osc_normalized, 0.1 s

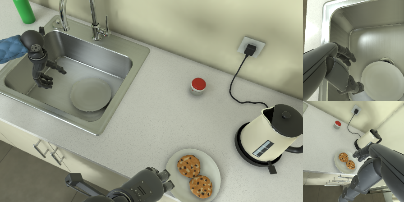R 491 -81 1194, 0 0 -100, 100 0 0, 96, tips 17 -13 122, 29 106 124, 6 107 125, -18 107 121. L 543 530 954, 50 -25 -83, 74 -37 56, 58, tips 16 -9 124, 27 -84 125, 6 -84 125, -16 -84 121. Camera 403 -159 1794, 38 36 -85, 76 -64 7

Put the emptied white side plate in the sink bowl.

done
